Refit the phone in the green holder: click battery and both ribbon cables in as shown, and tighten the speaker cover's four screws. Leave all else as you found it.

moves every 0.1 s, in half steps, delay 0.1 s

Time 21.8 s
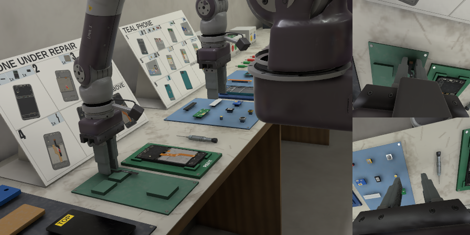C520 R520583519500600500451500413044e538460504 L452605463500600500548500588018e482490436

L501498498500500500489
hold
hold
L501500498500500500497
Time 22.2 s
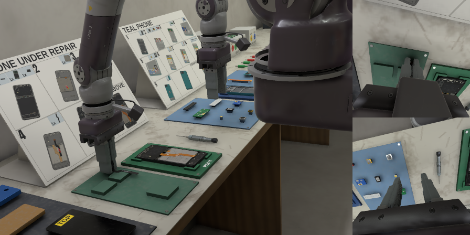C520 R520583519500600500451500413044e538460504 L452605463500600500548500588007e482490436

hold
hold
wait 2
L504480500
L512462503
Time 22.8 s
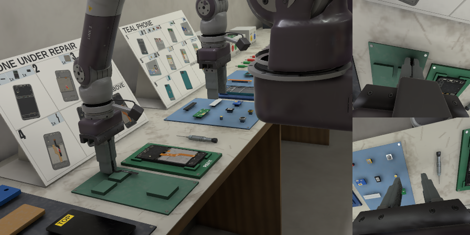C520 R520583519500600500451500413044e538460505 L452604463500600500548500588007e482490436

L539466517
L569480532
L587490541
L592496544
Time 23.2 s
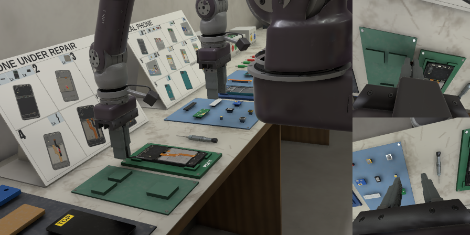C520 R520583519500600500451500413044e538460504 L462598469500600500548500588007e487483438

L593498542
L587500541
L564508529
L539516517
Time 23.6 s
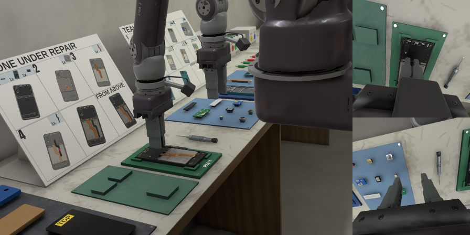C520 R520583519500600500451500413044e538460504 L481599478499600499548501588007e500481446

L517512505
hold
L501498498
hold
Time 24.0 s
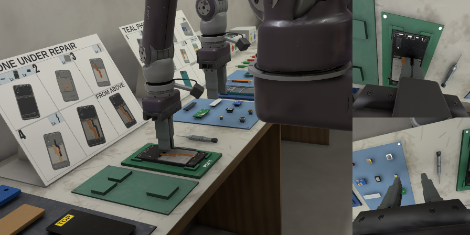C520 R520583519500600500451500413044e538460505 L484601480500600500548501588007e502483448

L501500498
L501504498
L501508498502498501500
L501508498
L501506498
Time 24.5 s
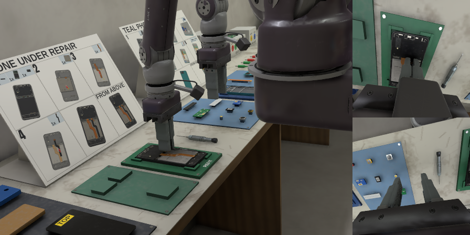C520 R520583519500600500451500413044e538460505 L485602480500600500547500588007e502484448

hold
L502500496500500500507
hold
L501498498
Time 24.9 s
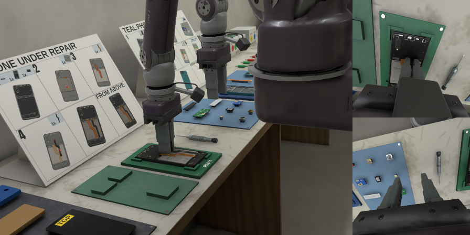C520 R520583519500600500451500413044e538460505 L485603480500600500547500588014e502485449

hold
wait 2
L501492498
L502488496
L512488492
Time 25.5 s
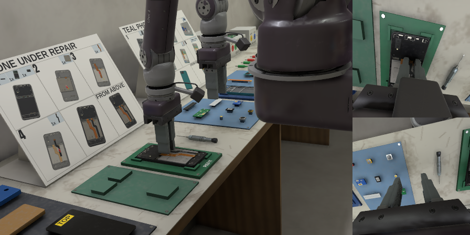C520 R520583519500600500451500413044e538460505 L485602480500600500547500588014e502484448

L524492489500500500487
L532494487
L535500485
L527502488
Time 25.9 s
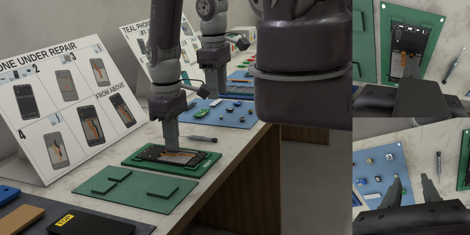C520 R520583519500600500451500413044e538460505 L489601478499600500547500588000e505482448

L517506492
L507508494
L502508496
L501508498
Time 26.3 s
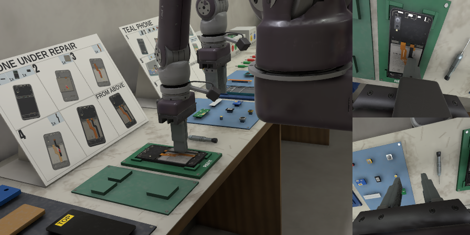C520 R520583519500600500451500413044e538460505 L493602477499600500547500588000e507482449

L501508498
L501510498
L501508498
hold
